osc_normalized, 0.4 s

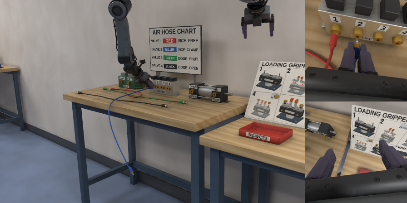R 274 -158 1206, 65 16 -75, 31 -95 6, 94. L 398 539 908, 75 -9 -66, -12 -99 0, 14. Base. Camera -1043 -644 1230, 76 62 -22, 62 -78 -4

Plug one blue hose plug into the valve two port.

[0.000, 0.000, 0.000, 0.000, 0.000, 0.000, -1.00, 0.000, 0.000, 0.000, 0.000, 0.000, 0.000, 1.00, 0.000, 0.000, 0.000]
